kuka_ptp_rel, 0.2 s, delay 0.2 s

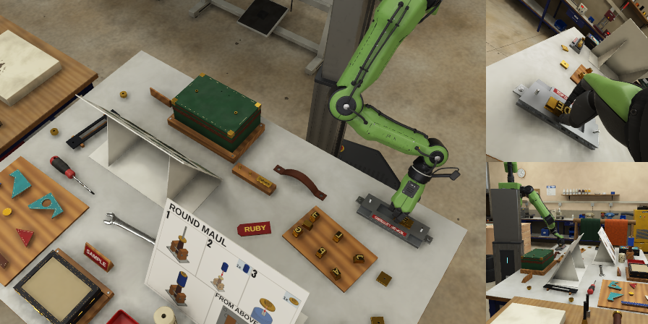R joints -25 36 101 -90 113, 229 -461 857, -5 1 -100, -21 -98 0, 8, tips 15 31 125, 15 64 126, 7 44 63, -10 42 56. Torso joints 872. Base. Camera 119 -1312 2150, -25 53 -81, 91 41 -1

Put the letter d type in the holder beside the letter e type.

GRIP(15.1)
SET_thumb({thumb_x -0.2, thumb_y -1.0, thumb_z 0.1})
SET_index({index_x -0.1, index_y 1.5, index_z 0.0})
